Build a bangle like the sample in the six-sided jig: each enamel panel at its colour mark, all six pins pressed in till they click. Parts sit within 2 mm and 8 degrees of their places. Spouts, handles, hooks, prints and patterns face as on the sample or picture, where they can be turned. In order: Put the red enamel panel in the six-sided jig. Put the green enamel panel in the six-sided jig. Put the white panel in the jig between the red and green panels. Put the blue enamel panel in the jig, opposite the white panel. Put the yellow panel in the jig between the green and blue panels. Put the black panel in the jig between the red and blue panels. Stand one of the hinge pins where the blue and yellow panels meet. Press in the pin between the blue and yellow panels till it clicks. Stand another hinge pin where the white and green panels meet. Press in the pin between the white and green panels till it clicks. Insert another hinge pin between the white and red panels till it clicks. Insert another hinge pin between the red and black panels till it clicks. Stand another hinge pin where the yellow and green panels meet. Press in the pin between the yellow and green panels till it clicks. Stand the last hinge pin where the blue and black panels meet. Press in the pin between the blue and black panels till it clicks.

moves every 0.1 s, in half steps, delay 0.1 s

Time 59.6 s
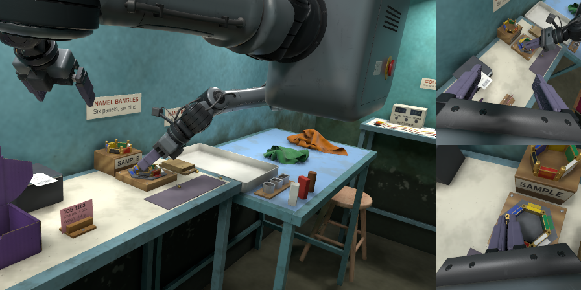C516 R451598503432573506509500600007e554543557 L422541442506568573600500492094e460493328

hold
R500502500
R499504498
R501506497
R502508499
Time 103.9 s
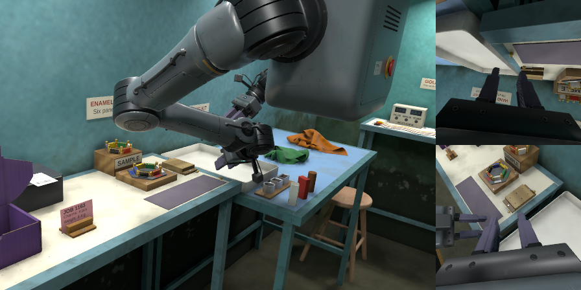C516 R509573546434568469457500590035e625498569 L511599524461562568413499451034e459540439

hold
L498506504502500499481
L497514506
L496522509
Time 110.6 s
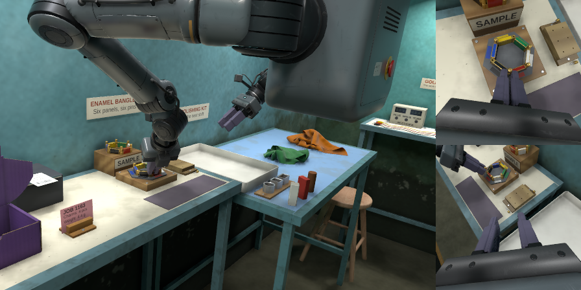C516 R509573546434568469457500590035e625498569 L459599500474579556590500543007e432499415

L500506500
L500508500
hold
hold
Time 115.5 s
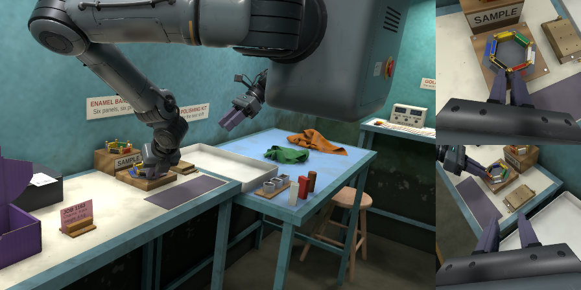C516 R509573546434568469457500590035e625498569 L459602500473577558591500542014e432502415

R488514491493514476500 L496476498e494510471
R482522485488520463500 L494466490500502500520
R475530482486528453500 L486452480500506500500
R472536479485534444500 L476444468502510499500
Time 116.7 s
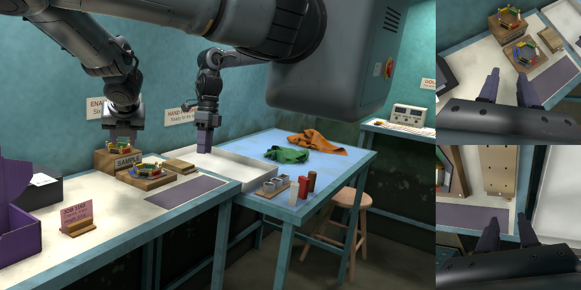C516 R495595535505598481543515589035e557509574 L443569474487574566598499520034e436487360

R489524490507520477500e434486467 L455438431504518500500
R494514497505510488500e463490480 L454440430504518500500
R497508499e483494491 L454440430504518500500
L454440430505518501500
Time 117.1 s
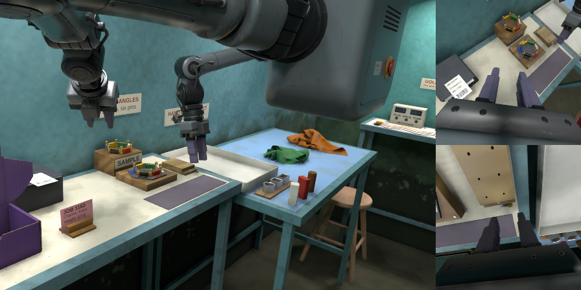C516 R492601533521597485559500581035e540505567 L433555459496571570600499507034e450490338

R500500500500500500500 L459446438505516501500
L465456449504512500500
L474468464503510501500
L484480477
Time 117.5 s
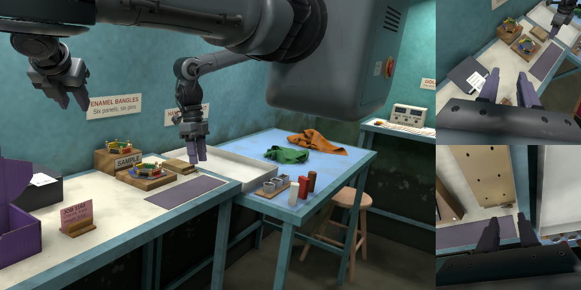C516 R492601533521597485559500581035e540505566 L424544445504568573600500495034e459493329

L492492491500502500500
L496498498
L500500500
hold
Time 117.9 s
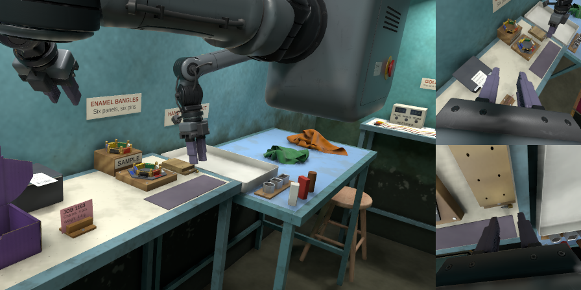C516 R492601533521597485559500581035e540505566 L422541442506568573600500492034e460494328

R500500500500500500497
R502506499
R502512499e499496498
R503522498e494492497
R502532499e490494494
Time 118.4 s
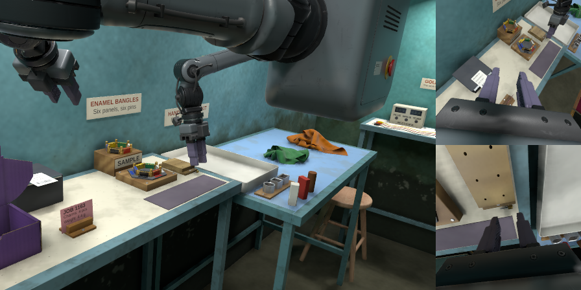C516 R492603532521597485559500581032e539505566 L422541442506568573600500492034e460493328

R503532498e490498494
R501524497e494496494
R502518499
R500510500
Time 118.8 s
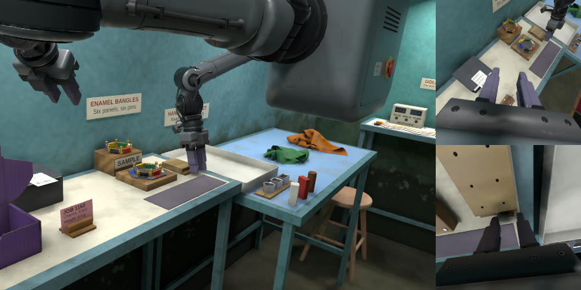C516 R493609532521597485559500581032e537504565 L422541442506568573600500492034e460494328

R500506500
hold
R498500501500500500495
hold
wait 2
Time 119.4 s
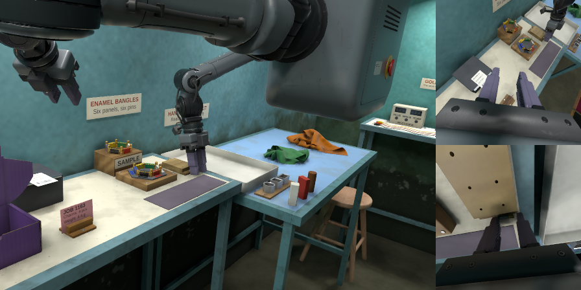C516 R493610532521596485559500581031e537505564 L422541442506568573600500492034e460493328

hold
R500500500500502500495
hold
hold
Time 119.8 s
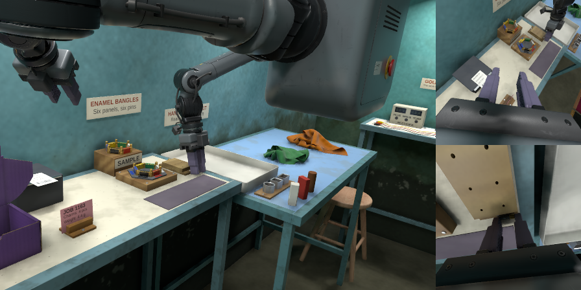C516 R492610532521597485559500581025e537505564 L422541442506568573600500492034e460493328

hold
R500500500500500500495
hold
R502496499500498500500
R502490492500496500500
R502484480500492500500
R506482462500488500500
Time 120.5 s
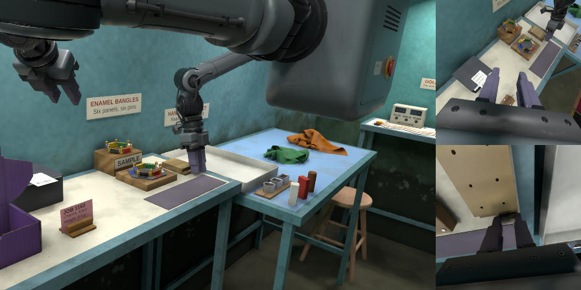C516 R493609531521597485558500581025e537504565 L422541442506568573600500492034e460493328

R511484443500480500500
R512490430500476500500
R511498428500476500500e461490472
R510506434500478500500e461484469
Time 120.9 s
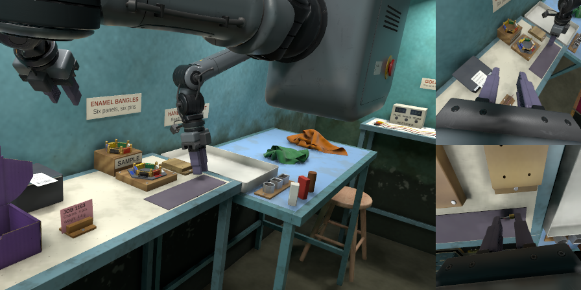C516 R495606520523597488547500589025e533503562 L422541442506568573600500492034e460493328

R508512454500482500500e471494475
R506514471499490498500e483502482
R504512486499496498500e492504491
R500508496e502506499
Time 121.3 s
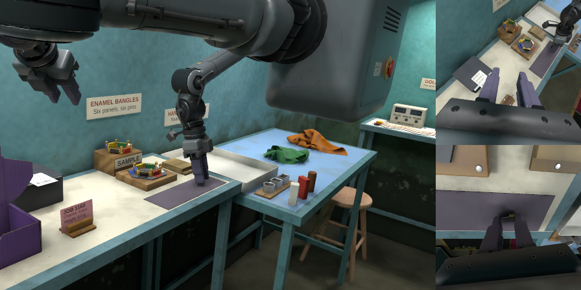C516 R496608509525597491534500594025e526502556 L422541442506568573600500492034e460494328

Re503502501
hold
hold
hold
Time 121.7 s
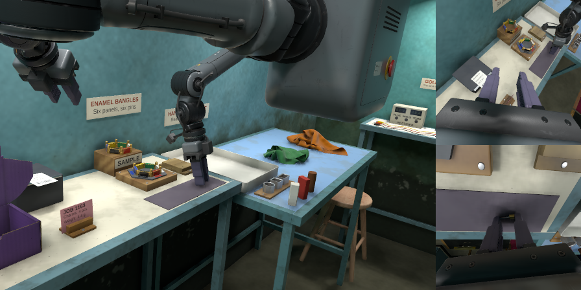C516 R496609509525597491534500594025e526502556 L422541442506568573600500492034e460494328

R500502500
R500504500500500500510
R500502500500500500509
hold
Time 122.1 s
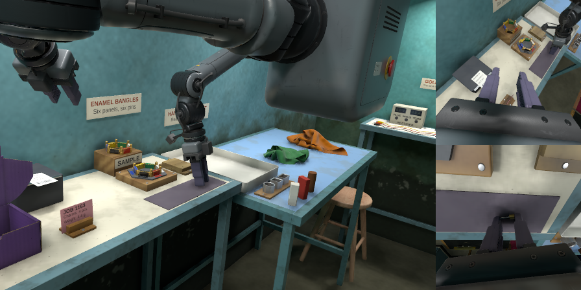C516 R496609509525596491534500594025e526503556 L422541442506568573600500492034e460494328

R500500500
hold
R500496500
R500490500498504501500
R500486500495512503500
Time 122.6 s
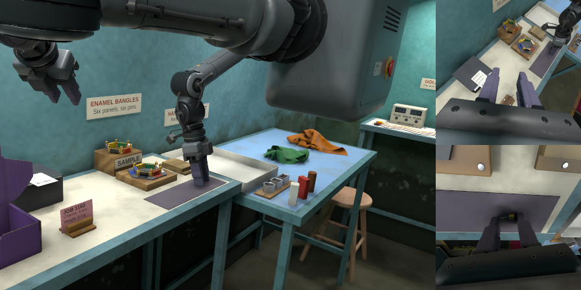C516 R496609509525596491534500594034e526502556 L422541442506568573600500492034e460494328

R499484503493522504500
R500482504487536505500
R499480505480550505500
R500482507476558502500
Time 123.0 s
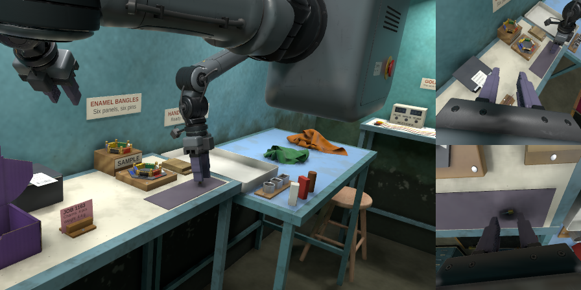C516 R496605509519596481549507587034e533502562 L422541442506568573600500492034e460494328

R500484507475560501500
R500486504474556499500
R499488505470554497500
R499488505468554493500
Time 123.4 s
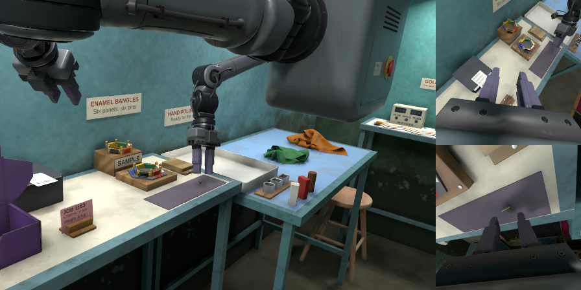C516 R496602510505591458581520554034e551507572 L422541442506568573600500492034e460494328

R499490505466554490500
R499490505462554487500
R497492506460552484500e567524507
R499494505459548482500e553520504
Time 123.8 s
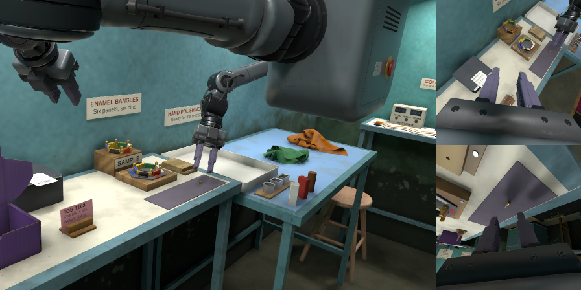C516 R496599511489577437597522510034e568513576 L422541442506568573600500492034e460494328

R499494505459544482500
R499498505466534485500
R499502503474524487500
R498502501482516492500
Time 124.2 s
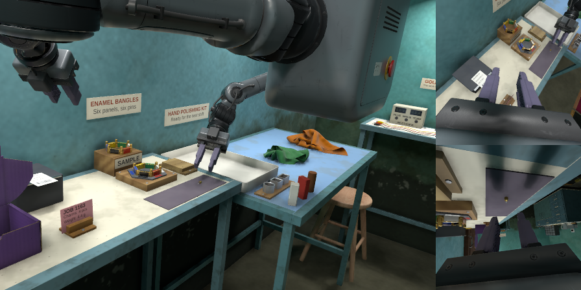C516 R496598513475559423596507474034e579518576 L422541442506568573600500492034e460494328

R500502500491508496500
hold
hold
R500500500500500500500
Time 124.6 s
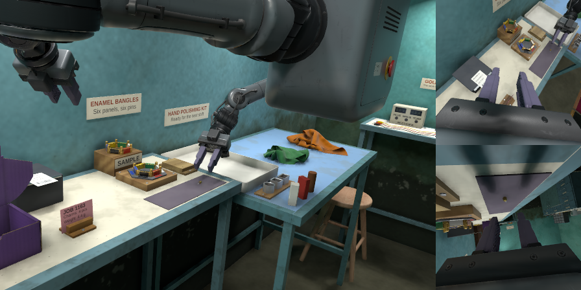C516 R495598513472553420594500466034e581520576 L422541442506568573600500492034e460494328

hold
R500502500500500500481
R499508498
R498514492
R495524487
R494532485
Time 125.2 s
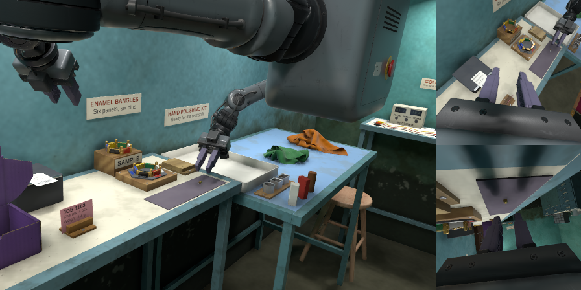C516 R495600512472553420594500466017e581521575 L422541442506568573600500492034e460494328

R496532489
R499526494
R501516497
R500508500500500500485
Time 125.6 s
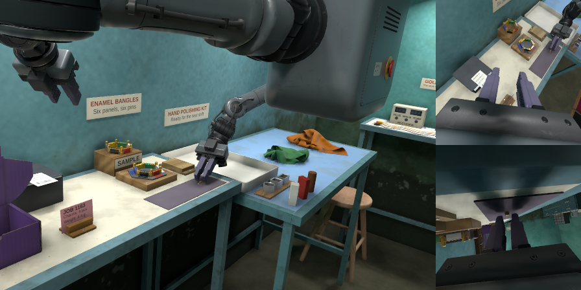C516 R494606510472553420594500466015e578525574 L422541442506568573600500492034e460494328

hold
hold
hold
hold
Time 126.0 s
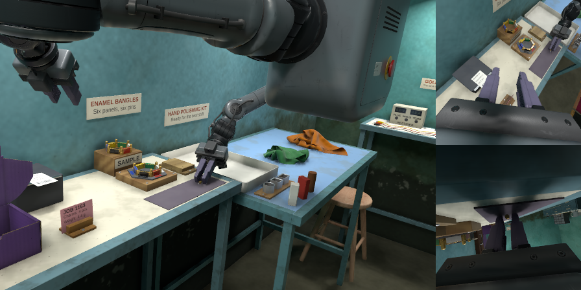C516 R494607510472553420594500467014e577526573 L422541442506568573600500492034e460494328

hold
hold
R500496500
R497490499504500502500
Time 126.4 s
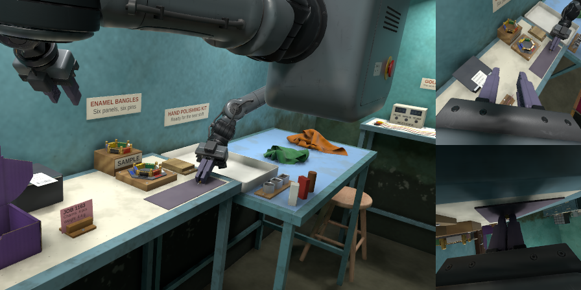C516 R494607510472553420594500466007e577526573 L422541442506568573600500492034e460494328

R489480502512498509500
R480474505522494517500
R467470508533490525500
R458470508543488530500
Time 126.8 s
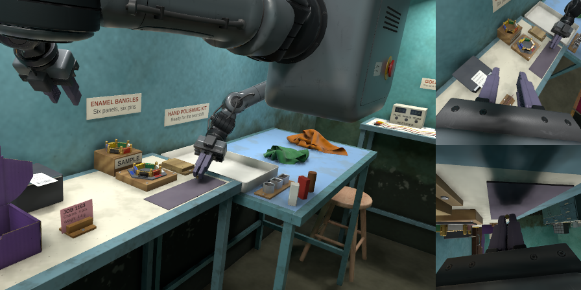C516 R491603511469560426595513470007e578523574 L422541442506568573600500492034e460494328

R454472508550484531500
R452476509555482530500
R451478508557478529500e455468503
R452480509556476525500
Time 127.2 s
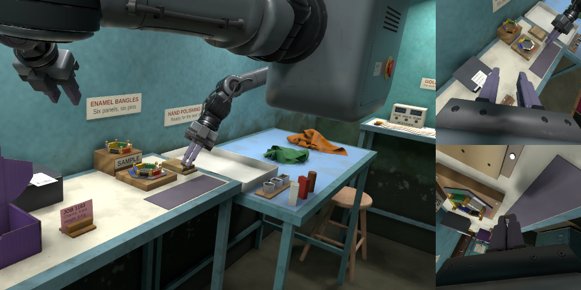C516 R481597513461576449590542494007e574517576 L422541442506568573600500492034e460494328

R452484509555478519500
R457490509555478514500
R456492507556474513500
R452494509559472510500
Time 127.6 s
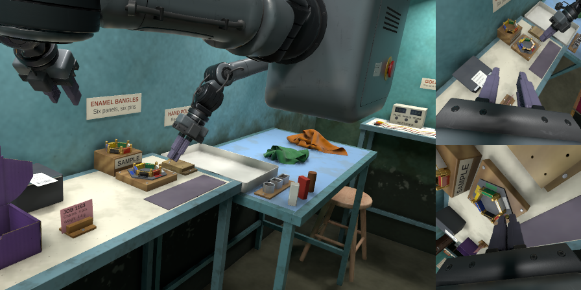C516 R471594515456587476581550530007e560511575 L422541442506568573600500492034e460494328

R450496510560472504500
R452500509559472502500
R454502508559472498500e399472439
R456506507557474494500e401474430
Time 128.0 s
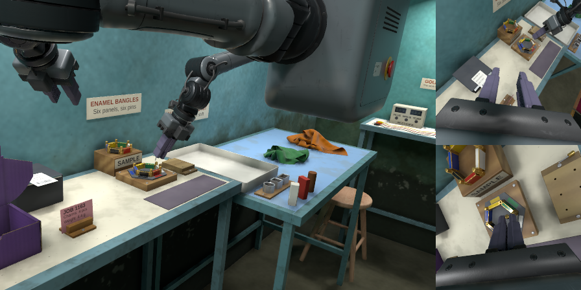C516 R460593517455589506569530566007e540506567 L422541442506568573600500492034e460494328

R460506507547480493500e420486435
R474510506535484493500e444494447
R484510505521490497500
R492508502511496498500
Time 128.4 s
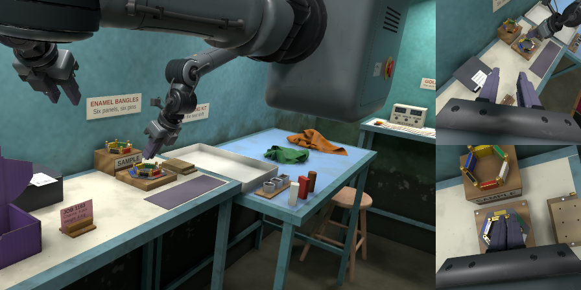C516 R452595518456585528558503582007e523502553 L422541442506568573600500492034e460494328

hold
hold
hold
R500502500
R499504498
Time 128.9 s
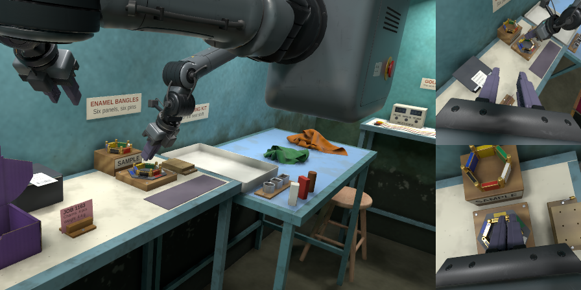C516 R452596519456585530557500582007e521502551 L422541442506568573600500492034e460494328

R502508499
R502510499
R500508500
R500508500
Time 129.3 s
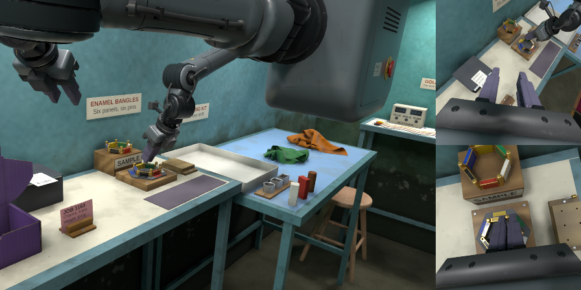C516 R452597518457585530557500582007e521503551 L422541442506568573600500492034e460494328

R500508500
hold
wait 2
R500502500500500500510
R500502500500500500507
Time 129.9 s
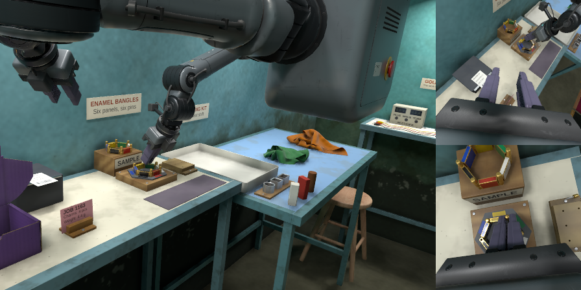C516 R452598518456585530557500582007e521504551 L422541442506568573600500492034e460494328

hold
hold
hold
hold
